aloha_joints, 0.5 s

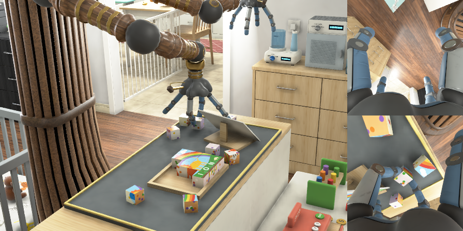R joints 19 76 -113 105 70 -72 4, 527 49 53, -1 0 -100, 3 100 0, 37, tips 0 -28 178, 141 0 162, 0 28 179, -140 0 162. L joints 14 65 60 81 -58 -113 9, 574 756 289, 0 0 -100, 0 -100 0, 195, tips 0 110 179, 110 0 179, 0 -110 179, -110 0 179. Torso joints 467. Base. Camera 1180 -1656 801, -38 85 -37, 92 39 -4
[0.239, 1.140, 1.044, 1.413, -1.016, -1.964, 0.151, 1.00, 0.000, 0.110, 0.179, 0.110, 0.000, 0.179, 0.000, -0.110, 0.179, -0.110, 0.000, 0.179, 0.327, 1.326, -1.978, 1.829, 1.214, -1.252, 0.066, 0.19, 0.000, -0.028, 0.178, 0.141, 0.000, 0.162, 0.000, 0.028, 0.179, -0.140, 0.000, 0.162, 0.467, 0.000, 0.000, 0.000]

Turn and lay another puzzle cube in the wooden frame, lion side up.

[0.237, 1.138, 1.045, 1.416, -1.015, -1.964, 0.150, 1.00, 0.000, 0.110, 0.179, 0.110, 0.000, 0.179, 0.000, -0.110, 0.179, -0.110, 0.000, 0.179, 0.385, 1.408, -1.937, 1.938, 1.270, -1.299, 0.091, 0.11, 0.000, -0.024, 0.178, 0.138, 0.000, 0.164, 0.000, 0.022, 0.177, -0.132, 0.000, 0.168, 0.468, 0.000, 0.000, 0.000]
